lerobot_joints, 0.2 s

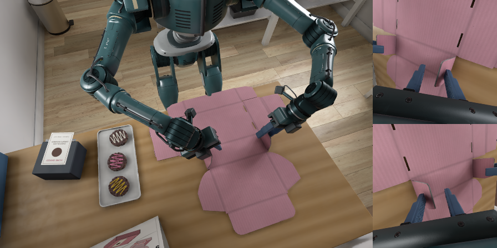R joints 76 32 -73 75 99 -77 39, 557 -99 70, 0 49 -87, 0 87 49, 42. L joints 76 32 -72 75 99 -78 39, 555 95 69, -1 -49 -87, 0 87 -49, 41. Torso joints 369. Base. Camera 796 -254 724, -48 14 -87, 29 96 -1
{"right_j1.pos": 76.4, "right_j2.pos": 32.4, "right_j3.pos": -73.2, "right_j4.pos": 75.2, "right_j5.pos": 98.7, "right_j6.pos": -76.9, "right_j7.pos": 39.1, "right_grip.pos": 38, "left_j1.pos": 75.9, "left_j2.pos": 31.6, "left_j3.pos": -72.4, "left_j4.pos": 74.6, "left_j5.pos": 98.6, "left_j6.pos": -77.8, "left_j7.pos": 39.1, "left_grip.pos": 38, "t1.pos": 368.6, "forward.pos": 0.0, "left.pos": 0.0, "turn_left.pos": 0.0}

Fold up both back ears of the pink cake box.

{"right_j1.pos": 75.8, "right_j2.pos": 29.6, "right_j3.pos": -73.7, "right_j4.pos": 74.3, "right_j5.pos": 97.3, "right_j6.pos": -75.5, "right_j7.pos": 40.8, "right_grip.pos": 35, "left_j1.pos": 75.3, "left_j2.pos": 28.9, "left_j3.pos": -72.9, "left_j4.pos": 73.8, "left_j5.pos": 97.2, "left_j6.pos": -76.4, "left_j7.pos": 40.6, "left_grip.pos": 35, "t1.pos": 368.6, "forward.pos": 0.0, "left.pos": -0.2, "turn_left.pos": 0.0}
